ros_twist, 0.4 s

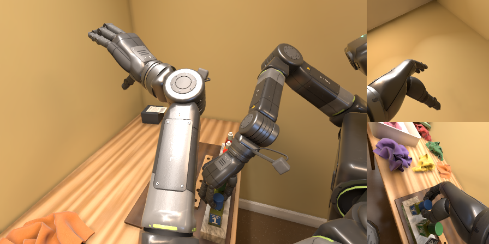R 340 214 139, 0 0 -100, 53 85 0, 23, tips 14 26 124, 23 63 125, 6 64 125, -10 41 57, -22 41 51. L 604 275 487, 94 0 -34, -34 0 -94, 96, tips 15 12 123, 21 -106 124, 4 -106 125, -13 -107 122, -28 -104 102. Camera 199 527 574, 55 -68 -49, -78 -62 -2

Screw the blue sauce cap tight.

right_twist: {linear: {x: -0.001, y: 0.000, z: 0.002}, angular: {x: 0.01, y: 0.00, z: -1.43}}
right_gripper: {position: 0.008}
right_thumb: {thumb_x: 0.001, thumb_y: -0.004, thumb_z: 0.000}
right_index: {index_x: 0.001, index_y: 0.001, index_z: 0.002}
right_middle: {middle_x: 0.002, middle_y: 0.002, middle_z: 0.001}
right_ring: {ring_x: 0.000, ring_y: 0.003, ring_z: -0.001}
right_little: {little_x: 0.000, little_y: 0.000, little_z: 0.000}
left_twist: {linear: {x: 0.001, y: 0.001, z: -0.001}, angular: {x: 0.00, y: 0.00, z: 0.00}}
left_gripper: {position: 0.096}
left_thumb: {thumb_x: 0.000, thumb_y: 0.000, thumb_z: 0.000}
left_index: {index_x: 0.000, index_y: 0.000, index_z: 0.000}
left_middle: {middle_x: 0.000, middle_y: 0.000, middle_z: 0.000}
left_ring: {ring_x: 0.000, ring_y: 0.000, ring_z: 0.000}
left_little: {little_x: 0.000, little_y: 0.000, little_z: 0.000}
